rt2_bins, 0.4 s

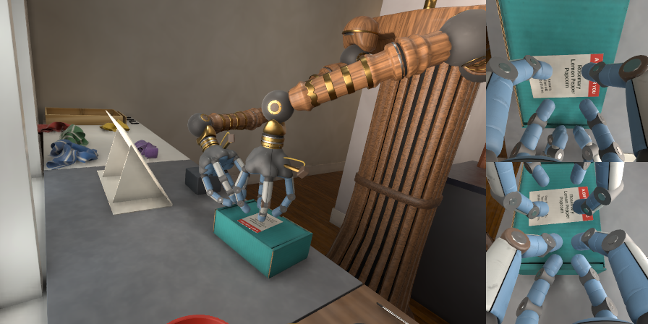R 813 -34 972, -9 77 -63, 75 -36 -55, 25, tips 0 -22 179, 22 0 179, 0 22 179, -23 0 179. L 791 68 979, 2 1 -100, 59 81 2, 59, tips 0 39 179, 40 0 179, 0 -40 179, -40 0 179. Base. Camera 1262 598 1323, -57 -77 -29, -82 56 11

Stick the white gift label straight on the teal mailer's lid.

0 127 128 123 129 129 129 223 128 128 128 128 128 128 128 128 128 129 128 128 127 127 111 128 128 128 178 128 128 128 128 128 128 128 128 128 128 128 128 128 128 128
